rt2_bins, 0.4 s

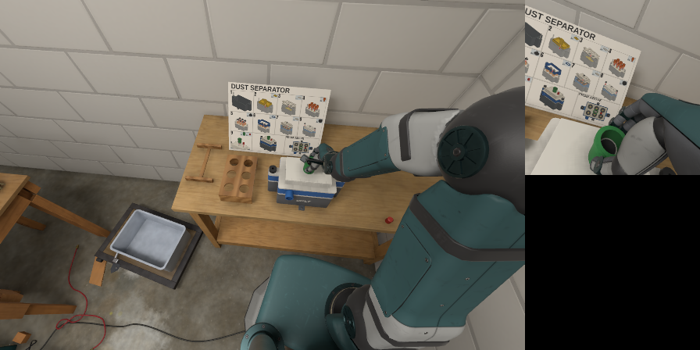R 470 193 197, 2 34 -94, 100 -5 0, 33, tips 18 22 124, 22 69 125, 4 70 125. Base. Head 21 58. Camera 5 198 825, 49 18 -85, 35 -94 0

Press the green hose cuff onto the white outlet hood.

0 128 129 131 128 128 128 207 128 128 128 128 128 128 128 128 128 128 128 128 128 128
